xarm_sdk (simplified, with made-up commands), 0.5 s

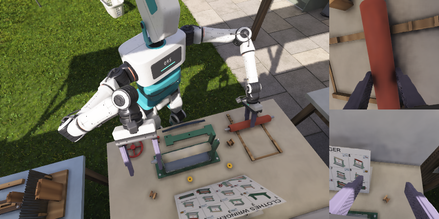R 482 -402 453, 53 -31 -79, -50 -86 0, 89. L 595 282 37, 37 -19 -91, -81 42 -42, 47. Base. Camera 656 -399 1017, -46 30 -84, 66 75 -9
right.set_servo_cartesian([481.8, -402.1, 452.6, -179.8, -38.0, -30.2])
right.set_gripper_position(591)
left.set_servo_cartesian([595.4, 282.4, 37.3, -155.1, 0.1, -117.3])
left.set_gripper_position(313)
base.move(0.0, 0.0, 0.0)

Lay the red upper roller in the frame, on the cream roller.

right.set_servo_cartesian([481.6, -402.2, 452.8, -179.8, -38.0, -30.2])
left.set_servo_cartesian([596.3, 279.8, 153.6, -154.7, 0.1, -117.3])
left.set_gripper_position(247)
